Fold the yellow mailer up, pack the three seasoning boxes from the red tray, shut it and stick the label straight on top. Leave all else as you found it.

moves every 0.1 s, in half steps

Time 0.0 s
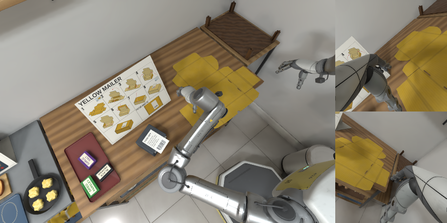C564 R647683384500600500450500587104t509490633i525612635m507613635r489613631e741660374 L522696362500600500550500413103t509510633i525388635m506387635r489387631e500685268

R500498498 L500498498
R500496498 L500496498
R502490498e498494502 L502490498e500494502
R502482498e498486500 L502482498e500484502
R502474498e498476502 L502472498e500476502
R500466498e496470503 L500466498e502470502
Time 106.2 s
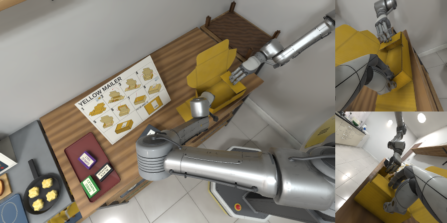C564 R593707399461591486425460447048t513519634i525582635m506583635r489583632e693612422 L546712362497600509449506414000t517457634i524444635m507443635r489445632e490618276

R498514476518510473500t500505499i500498500 L501516496t503471486r500509496
R495512483519510470500t501509499i500495500m500498500r500498500 Lt503471486
R494512489519506470500t500507499i500496500r500494500 Lt503471486
R493510493518504473500t500506499 Lt502471486
R495506497511502484500t500506499m500499500r500496500 Lt502471486
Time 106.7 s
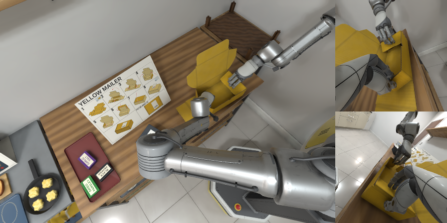C564 R593710397484599503415488448042t514522634i525578635m506581635r489578632e689610423 L546713362496600508449505414000t517457633i524444635m507444635r488446632e490617277

Rt500505500i500499500m500499500r500497500 Lt502471486
Rt500504500 Lt502471486
Rt500503500i501500500 Lt502471486
R500502498502500498500t500502500i500501500 Lt502471486r501509496
R500504498506502489500t500501500i500499500r500501500 Lt502471486
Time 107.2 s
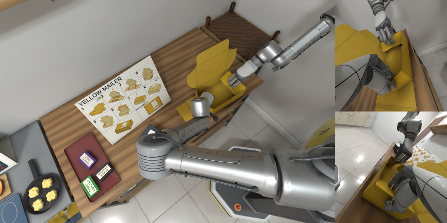C564 R593710397487599505415491448042t514522634i525579635m506580635r489575632e688610423 L546713362496600508449505414000t517457633i524444635m507444635r488446632e490617277

R497506496511504482500t500500501i500501500m500499500r500504500 Lt502471487
R497506496512504478500t500504499i500498500r500501500 Lt502471487
R498506498512502478500t501508499i500497500m500499500r500498500 Lt501471487
R500504500t500506499 Lt501471487
R500500498503500495500t500504500m500499500r500498500 Lt501471487i498514494m499508496
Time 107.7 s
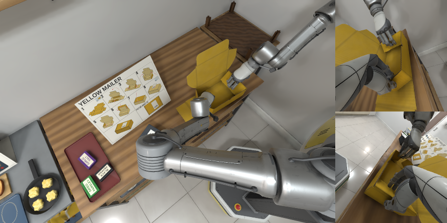C564 R593712397502599513414509450038t514524634i525578635m506579635r489575632e679606424 L546713362497600508448505414000t517457634i524444635m507444635r488446632e490617277

Rt500502500i500499500 Lt503470486i498516493r501506497
Rt500501500 Lt503470486
Ri499500500 Lt503470486
Rt500501500i499500500 Lt504470486i493516492
Ri500501500m500501500 L503512493t504470486
R500502500t500504499i500498500m500499500 Lt504470486i491516492
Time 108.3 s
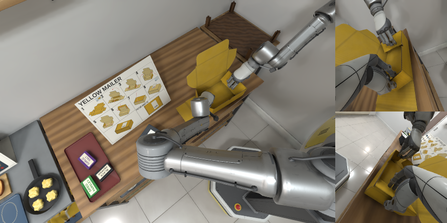C564 R593712397502599513414509450040t514523634i524579635m506579635r489574632e679606424 L546713363496600508449505414000t517457634i530445635m506444635r489445632e490618277

R503508504498500502500t500507499i500496500 Lt504470486
R503514508499500504500t500507499m500497500r500499500 Lt504470485i491517491
R504516510499498504500t500507499i500496499r500498500 Lt505470486
R503518508499498504500t500507499i500495499m500497500r500498500 Lt505470486
R503520506498498502500t499506499i500495499r500498500 Lt505471486
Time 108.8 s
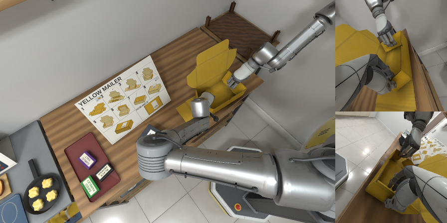C564 R594715398499599512414505449030t515529634i525574635m506576635r489573631e680608424 L546713362496600508449505414000t517457633i524444635m506444635r489445632e490618277

R503522506500498500500t499507499i500496500m500498500 Lt505471486
R501520504502498498500t499507498i500496499m500498499r500498500 Lt505471486
R503520504502498498500t499508498i499495499m500497499 Lt505471486
R503518506500498500500t499509498i499494499r500498500 Lt505471486
R505516505498498502500t499509498m500498500 Lt505471486
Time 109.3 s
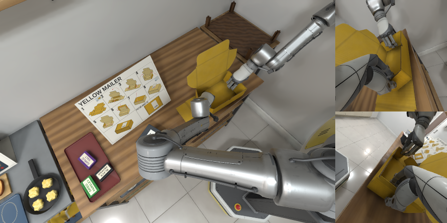C564 R594719400499599512415505447023t516533633i524571634m506572634r489570631e679609424 L546713362496600508448505414000t517457633i524444635m506444635r489445632e490618277

R505514507498498502500t498510498i500494499m500498500r500497499 Lt505471486
R505512507498498502500t498511497i500493499m500497500r500497499 Lt505471486
R505510507t498511497i499492498 Lt505471486
R505510507t498512496i499491498m500496499 Lt505471486
R503508508t498512497i499490498r500497499 Lt505471486
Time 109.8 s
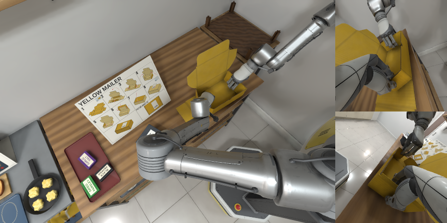C564 R595719400497599510416503446019t516536632i525570634m506571634r489569631e679609424 L546713362496600508449505414000t517457633i524444635m506444635r489445632e490618277

Rt497512497i499489498m500496499 Lt505471486
R503506506t497513496i499488497m500495498 Lt505471486i497518491
Rt497515495m500494498 Lt505471486
R503506504t497516495i498487496r500497499 Lt505471486
Rt497517494 Lt505471486m500509495
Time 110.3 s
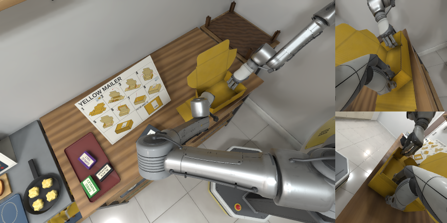C564 R595719401497599510416503446017t516537632i525569635m507570634r489568631e679609424 L546713362496600508449505414000t517457633i526444635m506444635r489445632e490618277

Rt497518494i498486496m500494498r500496499 Lt505471486i495519490
Rt497519494i498485496m500493498
Rt497520493i498485495 Lt503479492i497514494m499506497r500505498
Rt497521492i498484494m499492497r500496499 Lt501494498i500505498m500502499r500501499
Rt497523491i498483494m499491497 Lt500501500i501500500m500499500r500499500
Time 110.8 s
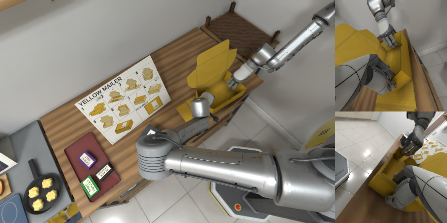C564 R595719401497599510416503446015t517537633i525568634m506569634r489567631e679609424 L546713362496600508449505414000t517458634i525443635m507444635r488445632e490618277

Rt497523491i498483494r500496499 Li501499500
Rt497524491r500496499 Li501499500m500499500r500499500
Rt496523491 Lt500500499i500499500m500499500r500498500
Rt496523491r500496499 Lt500502500i500497500m500496500r500496500
Rt496523491m500492496 Lt499507500i500492500m500492500r500492500
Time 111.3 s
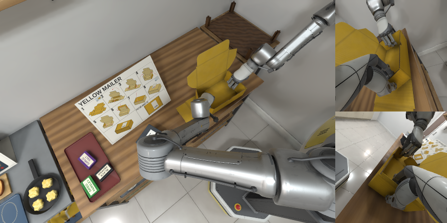C564 R595719401498599511416504446014t517538633i525567634m506568634r489567631e679609424 L546714362496600508449505414004t517460633i526440635m507440635r488441632e491619277

Rt495523491r500495499 Li500493500r500492499
Rt495523491 Lt499504500i499495500r500493499
Rt495523491 L502492500t500500501i499499500
Rt494523491r500495498 L502464500
Rt494523491 L500440502500504500500t500502500i500497500m500496500r500497500e488442514
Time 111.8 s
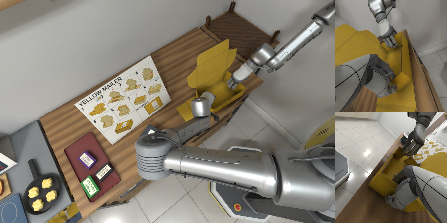C564 R595719401498599511416504446013t517538633i525567634m507567634r489566631e679609424 L546710362496600508449505414015t516465634i525434635m507434635r488433631e490617277

Rt494523491 L493450507504516501500t499506500i500493500m500493500r500494500e491442520
Rt494523491 L488476514507528503500t499508500i500492500m500492500r500492500
Rt493522491 L487488516507532503500
Rt493522491 L487490518507534503500
Rt493522491 L487490518507534503500
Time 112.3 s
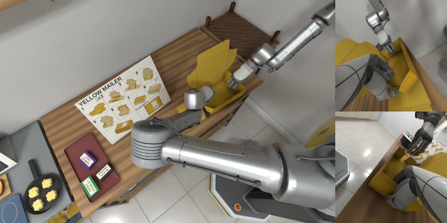C564 R595719401498599511416504446013t517538632i525567634m507567634r489566631e679609424 L543704366497599515428508431031t515473634i525425635m507425635r488424631e489605282

Rt493522492 L487490518507534503500
Rt492522492 L485490517507534503500
Rt492522492 L485490517507534503500
Rt492522491 L487490518507534505500
Rt491522491 L487490518507534505500
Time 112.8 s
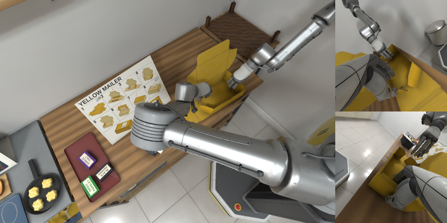C564 R595719401498599511416504446013t517538633i525567634m507567634r489566631e679609424 L539701371499598522412510454031t515473634i525425635m507425635r488424631e491597291

Rt491522491 L487490518507534503500
Rt491522492 L487496516507530503500t500497500i500501500m500502500r500502500
Rt491521492 L494518515504518501500t501494500i500504500m500505500r500505500
Rt491522492 L500540514
Rt491522491 L502550512t501495500i500504500m500505500r500505500
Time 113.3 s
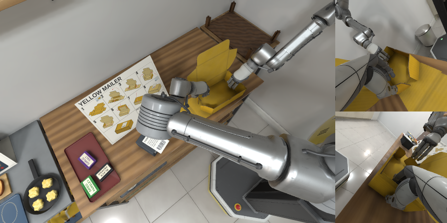C564 R595719401498599511416504446013t517538632i525567634m507567634r489566631e679609424 L537706376503596526404510474022t516468634i525429635m507430635r488429631e494599298

Rt491522491m500492497 L502546512t501496500i500504500m500505500r500505500
Rt491522491 L503528506t501496500i500504500m500505500r500505500
Rt491522492 L500508502500500502500t501496500i500504500m500505500r500505500
Rt491521492 Lt501496500i500504500m500505500r500505500
Rt491522491m499492496 Lt501496500i500504500m500505500r500505500
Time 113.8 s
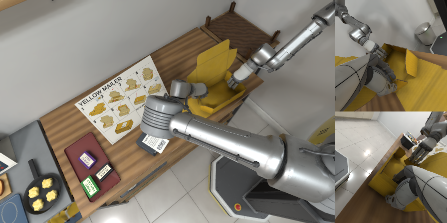C564 R595719401498599511416504446013t517538632i525567634m507567634r489566631e679609424 L537711377502597526404509474009t517462634i525435635m507438635r488437631e495604300

Rt491522491 Lt501496500i500504500m500505500r500505500
Rt491522491 Lt501496500i500505500m500505500r500505500
Rt491521491 Lt501496500i500505500m500505500r500505500
Rt491521491 L502500498t500501500i500505500m500501500r500500499
Rt491521492 L504502497500498502500i500505500m500500499r500499499
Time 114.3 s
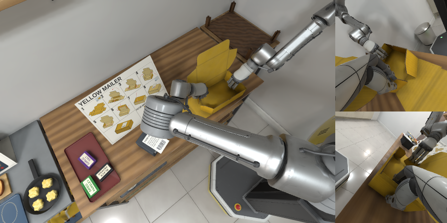C564 R595720401498599511416504446012t517538632i525566634m507567634r489566631e679609424 L537711377502597526404509474002t517461635i525442636m507442636r488440631e495604300

Rt491521492 L505504495498496502500t501490497i499503498m500504498r500502499
Rt491522492 L507502495498494502500t503477492i498508496m499507497
Rt491522492 L507502495499492504500t504467486i497513493m499510496r500504499
Rt491522491 L507504495499492504500t504468485i497515493m499511495r501505498
Rt491522491m500492496 L507506493498494502500t503470485i496516492m499512494
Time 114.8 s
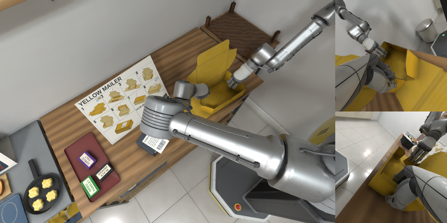C564 R595720401498599511416504446012t517538632i525566634m507566633r489566631e679609424 L539711377497597525405506468000t517457634i525444635m507443636r489442631e495604300

Rt491522491 L505514493t503470485
Rt491522492 L503520493t503470485
Rt491521492 L499520494t503470486i503517492m500511495
Rt491521492r500495498 Lt504469485i503515493
Rt491522492 L497520494498498500500t504469485
Rt491522492 Lt504469485
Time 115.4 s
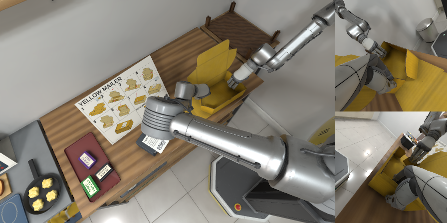C564 R595720401498599511416504446012t517538632i525566634m507566633r489566631e679609424 L539712377497597525406506468000t517456634i519443634m506443635r489443631e495604300

Rt491522491 Lt504469485
Rt495515495i499490497m499494498r500497499 Lt504469485
Rt498504498i500497499m500498499r500499500 Lt504469485
Rt500499500i500501500m500501500r500501500 Lt504469485
Lt504469485
Rt500499500m500501500r500501500 Lt504469485
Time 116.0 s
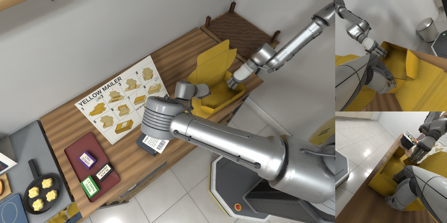C564 R595720401497599511416504446016t516536632i525568634m507568634r489567631e679609424 L539712377497597525406505468000t517456634i519443634m506443635r489443631e495604300

Ri500501500r500501500 Lt504469485
Rt500499500m500501500r500501500 Lt504469485
Rr500501500 Lt504469485
Lt504469485
Lt504469485
